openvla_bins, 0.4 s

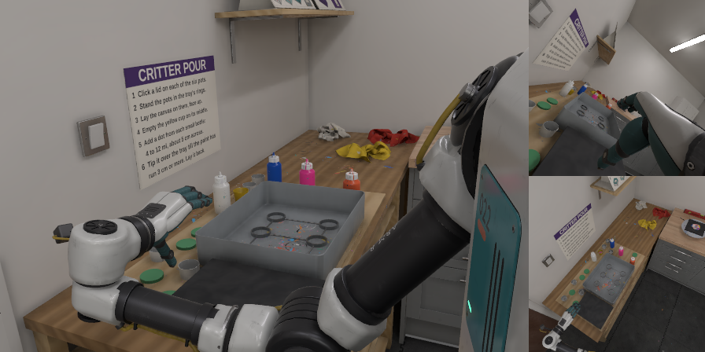R -149 99 818, 32 47 83, 27 -88 40, 96, tips 15 -12 123, 21 106 124, 4 106 125, -13 107 122, -28 104 102. Base. Camera 568, -4 -95 -32

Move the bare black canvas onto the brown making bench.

128 128 128 128 128 128 255 128 128 128 128 128 128 128 128 128 128 128 128 128 128 128 136 144 127
